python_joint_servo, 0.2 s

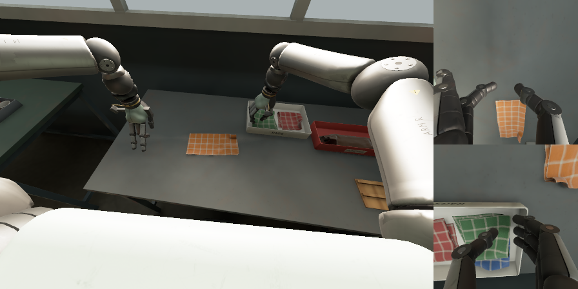R joints 96 17 -111 58 -73 18 40, 668 -159 900, 1 7 -100, -4 100 7, 26, tips 0 -23 145, 23 21 147, 0 21 147, -23 21 147. L joints 122 53 -130 109 -71 12 -41, 501 334 954, 1 0 -100, 100 -4 1, 30, tips 0 25 145, 23 -95 136, 0 -23 147, -23 -102 129. Torso joints 728. Base. Head 5 56. Camera 127 7 1443, 55 5 -83, 9 -100 0
right.servo_j([1.674, 0.296, -1.944, 1.013, -1.270, 0.307, 0.704])
right.gripper.move(0.026)
right.move_thumb(0.000, -0.023, 0.145)
right.move_index(0.023, 0.021, 0.147)
right.move_middle(0.000, 0.021, 0.147)
right.move_ring(-0.023, 0.021, 0.147)
left.servo_j([2.125, 0.928, -2.267, 1.902, -1.234, 0.218, -0.715])
left.gripper.move(0.030)
left.move_thumb(0.000, 0.025, 0.145)
left.move_index(0.023, -0.095, 0.136)
left.move_middle(0.000, -0.023, 0.147)
left.move_ring(-0.023, -0.102, 0.129)
torso.move(0.728)
base.move(0.000, 0.000, 0.000)
head.move(0.086, 0.978)

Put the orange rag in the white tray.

right.servo_j([1.721, 0.278, -1.972, 1.114, -1.256, 0.318, 0.817])
right.gripper.move(0.027)
right.move_thumb(0.000, -0.024, 0.145)
right.move_middle(0.000, 0.022, 0.146)
right.move_ring(-0.023, 0.020, 0.147)
left.servo_j([2.126, 0.930, -2.267, 1.902, -1.234, 0.218, -0.715])
left.move_index(0.023, -0.100, 0.132)
left.move_ring(-0.023, -0.103, 0.129)
